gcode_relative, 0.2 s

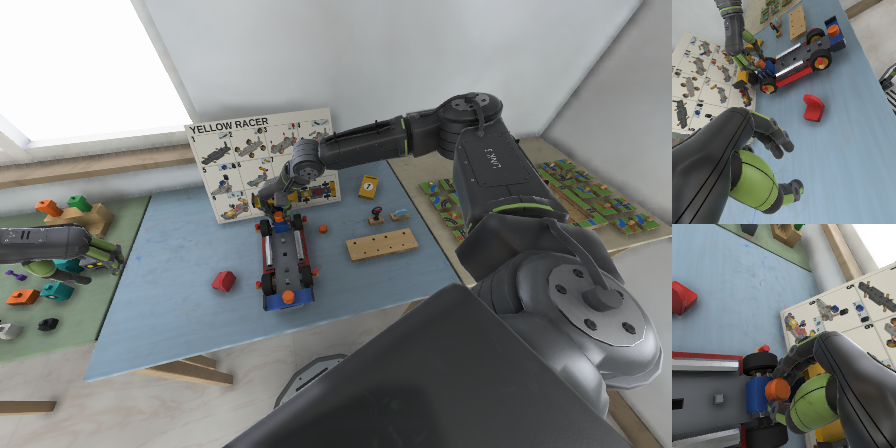R 524 -122 108, 0 0 -100, 77 64 -1, 21, tips 15 29 124, 24 65 126, 6 65 126, -10 43 56, -22 42 51. L 505 252 179, 0 1 -100, -2 100 1, 33, tips 16 -23 124, 24 -70 126, 6 -71 125, -10 -41 66, -21 -39 59. Base. Camera 88 -39 588, 53 -33 -78, -53 -85 0

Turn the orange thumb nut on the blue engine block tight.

T1 G91 G1 X-0.1 Y1.0 Z0.0 A0.1 B-0.1 C-13.5 S5.8
T2 G91 G1 X0.0 Y0.0 Z0.0 A0.0 B0.0 C0.0 S32.4
